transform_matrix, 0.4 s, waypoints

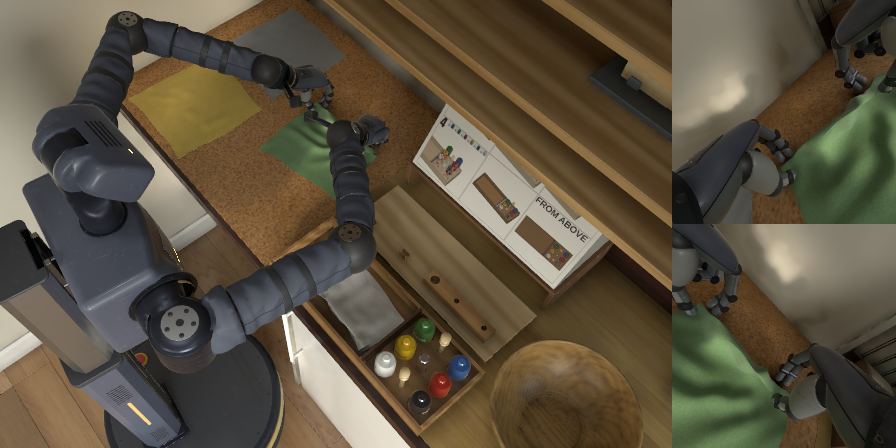R 668 93 24, 11 5 -99, 91 39 12, 17, tips 15 31 124, 23 63 125, 6 63 125, -10 40 65, -21 39 59. L 641 268 22, 13 0 -99, -99 3 -13, 17, tips 15 -31 124, 24 -63 126, 6 -63 125, -10 -40 65, -22 -39 59. Base. Camera 67 -691 1332, 27 42 -87, 84 -55 0
right matrix: -0.391 0.914 0.113 0.668 0.921 0.388 0.049 0.093 0.001 0.123 -0.992 0.024; gripper: 0.017; thumb: 0.015 0.031 0.124; index: 0.023 0.063 0.125; middle: 0.006 0.063 0.125; ring: -0.010 0.040 0.065; little: -0.021 0.039 0.059
left matrix: -0.031 -0.992 0.125 0.641 -1.000 0.031 -0.003 0.268 -0.001 -0.125 -0.992 0.022; gripper: 0.017; thumb: 0.015 -0.031 0.124; index: 0.024 -0.063 0.126; middle: 0.006 -0.063 0.125; ring: -0.010 -0.040 0.065; little: -0.022 -0.039 0.059
base: 0.000 0.000 0.000

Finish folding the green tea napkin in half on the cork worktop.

right matrix: -0.386 0.915 0.113 0.681 0.922 0.383 0.048 0.096 0.000 0.123 -0.992 0.032; gripper: 0.027; thumb: 0.015 0.025 0.125; index: 0.023 0.069 0.125; middle: 0.006 0.068 0.125; ring: -0.010 0.040 0.066; little: -0.021 0.039 0.060
left matrix: -0.036 -0.992 0.120 0.654 -0.999 0.035 -0.005 0.268 0.001 -0.120 -0.993 0.031; gripper: 0.028; thumb: 0.015 -0.025 0.124; index: 0.024 -0.069 0.125; middle: 0.006 -0.069 0.125; ring: -0.010 -0.040 0.066; little: -0.021 -0.039 0.059
